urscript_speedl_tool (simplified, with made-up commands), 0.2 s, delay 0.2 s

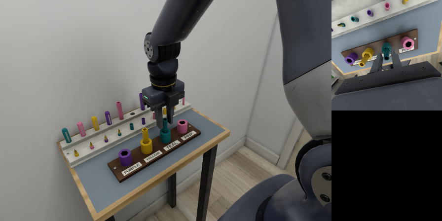R -13 369 474, 0 100 0, 79 0 61, 27. Base. Camera 434, -2 57 82, 100 3 0

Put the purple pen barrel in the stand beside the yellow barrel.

speedl(in_tool([0.033, 0.008, -0.157, 0.00, 0.00, 0.00]), a=5)
rq_move(193)
set_base([0.000, 0.000, 0.00])
